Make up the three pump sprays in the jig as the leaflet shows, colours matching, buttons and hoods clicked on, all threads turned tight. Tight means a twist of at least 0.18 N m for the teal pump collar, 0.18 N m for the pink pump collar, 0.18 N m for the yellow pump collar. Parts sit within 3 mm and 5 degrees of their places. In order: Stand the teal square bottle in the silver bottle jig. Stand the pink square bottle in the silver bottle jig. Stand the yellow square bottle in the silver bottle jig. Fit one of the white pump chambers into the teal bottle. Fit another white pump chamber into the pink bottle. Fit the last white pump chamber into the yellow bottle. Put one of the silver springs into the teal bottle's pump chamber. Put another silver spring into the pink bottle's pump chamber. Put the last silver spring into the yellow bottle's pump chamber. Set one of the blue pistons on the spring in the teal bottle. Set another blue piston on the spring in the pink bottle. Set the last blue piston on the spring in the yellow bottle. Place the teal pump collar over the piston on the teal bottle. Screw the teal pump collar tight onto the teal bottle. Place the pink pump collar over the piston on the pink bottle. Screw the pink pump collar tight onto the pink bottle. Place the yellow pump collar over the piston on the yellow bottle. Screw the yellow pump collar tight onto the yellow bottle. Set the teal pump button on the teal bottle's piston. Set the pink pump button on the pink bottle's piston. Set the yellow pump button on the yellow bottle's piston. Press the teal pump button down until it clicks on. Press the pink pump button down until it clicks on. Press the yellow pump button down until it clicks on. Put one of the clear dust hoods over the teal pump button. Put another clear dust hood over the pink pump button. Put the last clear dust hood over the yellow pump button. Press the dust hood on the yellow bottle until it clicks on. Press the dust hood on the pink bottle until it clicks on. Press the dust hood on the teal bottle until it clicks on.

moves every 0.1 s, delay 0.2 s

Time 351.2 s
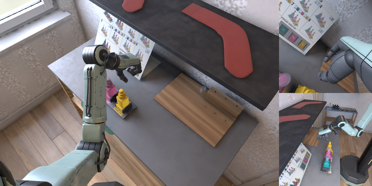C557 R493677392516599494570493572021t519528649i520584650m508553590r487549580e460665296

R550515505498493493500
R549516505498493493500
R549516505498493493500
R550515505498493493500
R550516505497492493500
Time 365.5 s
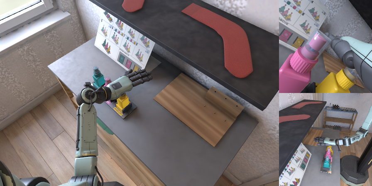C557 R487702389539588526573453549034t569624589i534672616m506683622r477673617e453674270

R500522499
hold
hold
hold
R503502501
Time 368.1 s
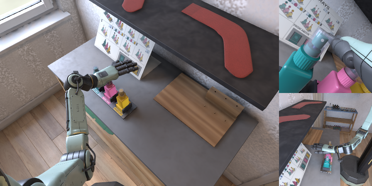C557 R469703405536590524574457551034t569624589i534672616m506683622r477673617e446668289

R495473509
R485468515
R474480524
R467496533
R471512532
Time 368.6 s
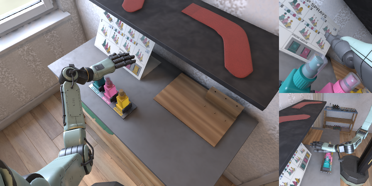C557 R463692412539588526574453549034t569624589i534672616m506683622r477673617e443664296

R479521523
R490520510
R497515502
R500514499
R500514500
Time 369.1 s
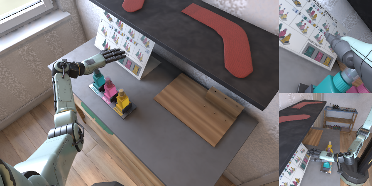C557 R454701422540588526573453549034t569624589i534672615m506683622r477673617e437656307

R500517500
R501522499
R502522499
hold
hold
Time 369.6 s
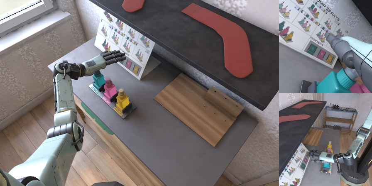C557 R453703422537590525574456550034t569624589i534672615m506683622r477673617e437655308

hold
hold
hold
hold
R503505499
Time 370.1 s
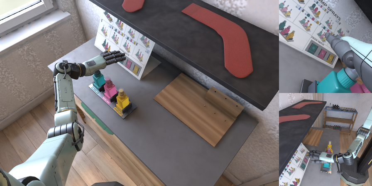C557 R453703422536590524574457551034t569624589i534672615m506683622r477673617e437655308

R503490498
R500472498
R495458495
R489455490
R484459487
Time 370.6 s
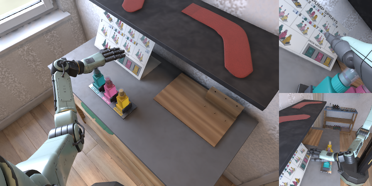C557 R452693422538589526574454550034t569624589i534672615m506683622r477673617e437657306

R484468489
R488478492
R494488496
hold
hold
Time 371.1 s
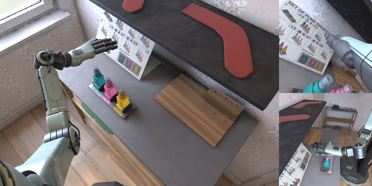C557 R445677417539588526573453549034t569624589i534672615m506683622r477673617e434657304

R500501500
hold
hold
hold
hold
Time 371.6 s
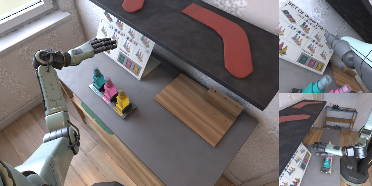C557 R445677417539588526573453549034t569624589i534672615m506683622r477673617e433657304

hold
hold
hold
hold
hold
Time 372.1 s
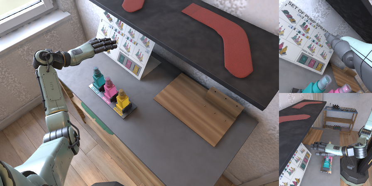C557 R445677417539588526573453549034t569624589i534672615m506683622r477673617e433657304

hold
hold
hold
hold
hold
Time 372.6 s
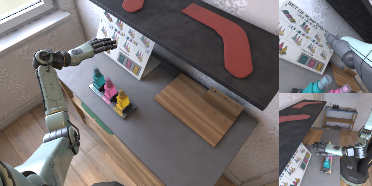C557 R445677417539588526573453549034t569624589i534672615m506683622r477673617e433657304

done
